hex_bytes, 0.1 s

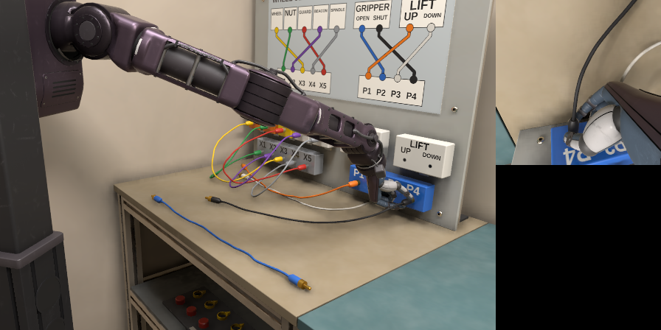R 362 349 927, 93 37 5, -36 85 39, 8, tips 13 25 104, 13 55 105, 5 37 59, -8 34 51, -17 33 48. Base. Camera 408, 0 28 96, 100 -1 0

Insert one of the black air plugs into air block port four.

800800800800800800C318008008008008008008037FC80E80180280D800800800800800800
